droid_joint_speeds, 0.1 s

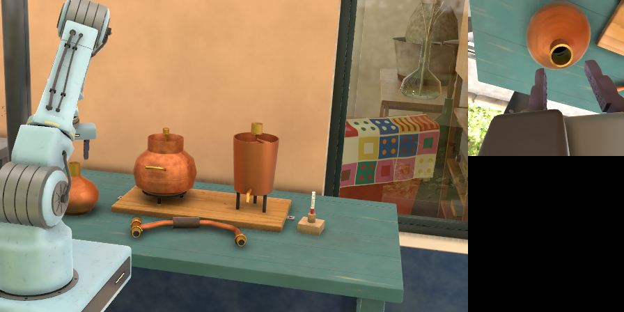R joints -89 39 27 99 -36 42 -2, -121 536 165, -10 18 -98, 86 50 0, 47. Torso joints 496. Camera 640 -1081 669, -18 95 -27, 98 20 5

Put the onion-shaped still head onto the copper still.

[0.00, 0.00, 0.00, 0.00, 0.00, 0.00, 0.00, 0.35, 0.000]
